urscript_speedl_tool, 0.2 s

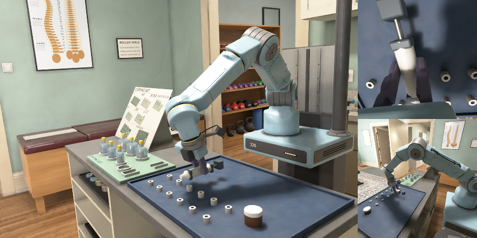R 56 311 816, 28 94 20, 60 -1 -80, 26. Base. Camera 373, -1 18 98, 100 6 0

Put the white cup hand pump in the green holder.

speedl(in_tool([-0.075, -0.249, -0.029, 0.01, -0.02, 0.06]), a=5)
rq_move(184)
set_base([0.000, 0.000, 0.00])
